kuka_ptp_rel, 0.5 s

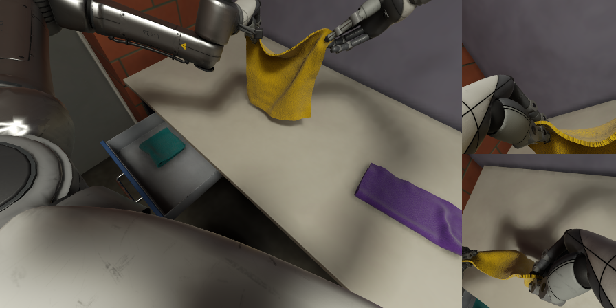R joints 114 49 -124 78 -16 48 -131, 672 -17 1175, -42 75 -51, 70 -9 -71, 0, tips 18 47 133, 25 62 136, 7 57 136, -11 52 131. L joints 82 69 -92 120 13 -59 108, 723 191 1117, 50 -11 -86, -87 -4 -49, 0, tips 17 -42 136, 25 -54 136, 6 -55 137, -11 -52 132. Torso joints 747. Base. Head 22 58. Camera 121 27 1431, 49 20 -85, 37 -93 0

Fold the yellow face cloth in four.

R: PTP_REL {A1 2.39, A2 -0.03, A3 -1.56, A4 2.61, A5 -10.03, A6 -11.13, A7 -7.02}
L: PTP_REL {A1 1.43, A2 -0.27, A3 -0.25, A4 1.58, A5 4.22, A6 -3.44, A7 -0.43}
